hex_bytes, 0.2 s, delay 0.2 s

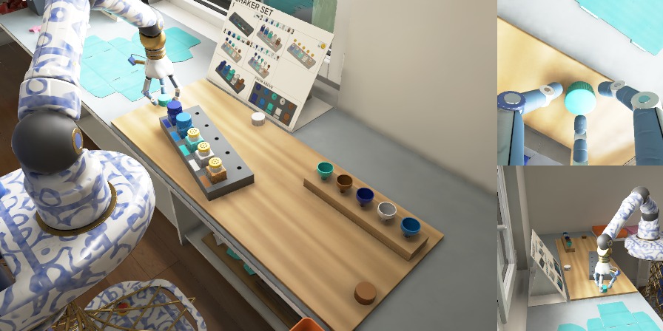R -288 761 1118, -1 100 1, 76 0 65, 53, tips 0 -34 146, 30 17 147, -29 18 147. Base. Camera 798, -2 69 72, 100 2 0

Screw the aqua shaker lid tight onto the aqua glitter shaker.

800800800800800800BA68008428007CD7E07F982D7E0800800800800
